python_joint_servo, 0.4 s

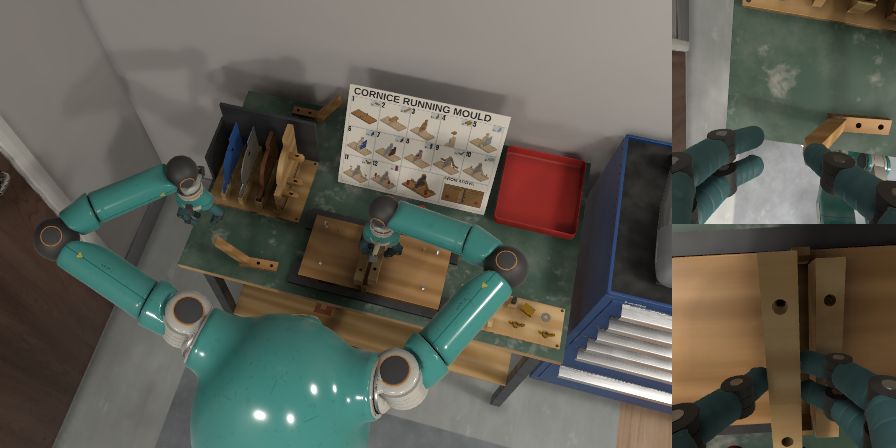R joints 110 59 -81 115 95 -81 -11, 438 -103 88, 0 2 -100, -1 100 2, 17, tips 0 -17 145, 12 17 146, -12 17 146. L joints 103 107 -68 128 -70 88 -37, 369 337 177, 0 -1 -100, 11 -99 1, 27, tips 0 23 145, 12 -22 147, -12 -22 147. Torso joints 412. Base. Camera -263 -248 1718, 41 15 -90, 28 -96 -3
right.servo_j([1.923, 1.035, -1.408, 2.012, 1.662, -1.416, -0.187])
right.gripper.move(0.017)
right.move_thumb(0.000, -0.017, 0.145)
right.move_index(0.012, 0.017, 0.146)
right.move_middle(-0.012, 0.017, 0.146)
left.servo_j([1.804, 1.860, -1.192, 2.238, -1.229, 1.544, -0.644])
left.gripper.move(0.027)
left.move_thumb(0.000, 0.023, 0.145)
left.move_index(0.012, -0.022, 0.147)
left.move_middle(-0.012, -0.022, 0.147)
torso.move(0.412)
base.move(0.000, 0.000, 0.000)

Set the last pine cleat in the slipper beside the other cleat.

right.servo_j([1.882, 1.020, -1.428, 2.010, 1.612, -1.386, -0.181])
right.gripper.move(0.002)
right.move_thumb(0.000, -0.004, 0.140)
right.move_index(0.012, 0.007, 0.143)
right.move_middle(-0.012, 0.007, 0.143)
left.move_index(0.012, -0.022, 0.146)
left.move_middle(-0.012, -0.021, 0.147)
